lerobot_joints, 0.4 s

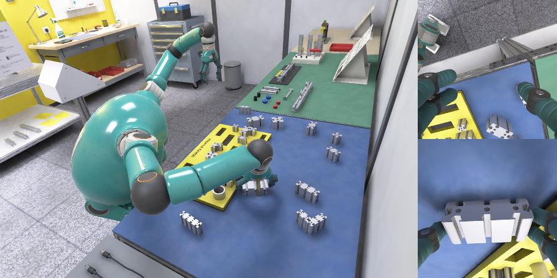R joints 109 108 -72 108 -56 73 30, 482 -336 30, 6 41 -91, -99 13 0, 88, tips 0 -52 146, 12 53 147, -12 53 147. L joints 156 93 -83 110 -57 111 88, 421 286 210, -1 0 -100, 84 54 -1, 67, tips 0 43 145, 12 -41 147, -12 -41 147. Torso joints 257. Base. Camera 317 -961 655, 3 84 -55, 99 -11 -11
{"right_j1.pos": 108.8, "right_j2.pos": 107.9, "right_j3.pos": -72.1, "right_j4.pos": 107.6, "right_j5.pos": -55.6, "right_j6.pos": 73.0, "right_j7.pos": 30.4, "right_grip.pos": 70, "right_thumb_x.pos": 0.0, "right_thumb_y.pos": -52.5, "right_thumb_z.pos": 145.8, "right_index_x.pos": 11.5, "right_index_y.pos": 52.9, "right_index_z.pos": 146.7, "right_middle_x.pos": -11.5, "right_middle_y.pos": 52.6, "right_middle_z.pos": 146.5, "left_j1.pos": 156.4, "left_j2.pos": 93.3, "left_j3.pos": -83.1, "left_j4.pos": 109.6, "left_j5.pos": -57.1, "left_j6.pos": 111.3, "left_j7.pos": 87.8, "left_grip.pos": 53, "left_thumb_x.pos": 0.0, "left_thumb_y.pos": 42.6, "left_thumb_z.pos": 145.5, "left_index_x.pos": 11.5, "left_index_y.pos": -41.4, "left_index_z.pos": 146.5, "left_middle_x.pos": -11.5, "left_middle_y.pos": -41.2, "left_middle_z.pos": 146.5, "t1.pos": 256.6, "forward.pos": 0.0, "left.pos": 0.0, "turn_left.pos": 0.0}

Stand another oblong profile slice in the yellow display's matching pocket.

{"right_j1.pos": 109.8, "right_j2.pos": 108.1, "right_j3.pos": -70.8, "right_j4.pos": 107.2, "right_j5.pos": -55.2, "right_j6.pos": 75.0, "right_j7.pos": 31.1, "right_grip.pos": 55, "right_thumb_x.pos": 0.0, "right_thumb_y.pos": -35.0, "right_thumb_z.pos": 145.1, "right_index_x.pos": 11.5, "right_index_y.pos": 39.2, "right_index_z.pos": 147.1, "right_middle_x.pos": -11.5, "right_middle_y.pos": 39.1, "right_middle_z.pos": 147.0, "left_j1.pos": 156.4, "left_j2.pos": 93.3, "left_j3.pos": -83.1, "left_j4.pos": 109.6, "left_j5.pos": -57.1, "left_j6.pos": 111.3, "left_j7.pos": 87.8, "left_grip.pos": 53, "left_thumb_x.pos": 0.0, "left_thumb_y.pos": 43.3, "left_thumb_z.pos": 145.4, "left_index_x.pos": 11.5, "left_index_y.pos": -41.7, "left_index_z.pos": 146.5, "left_middle_x.pos": -11.5, "left_middle_y.pos": -41.8, "left_middle_z.pos": 146.5, "t1.pos": 256.6, "forward.pos": 0.0, "left.pos": -0.1, "turn_left.pos": 0.0}
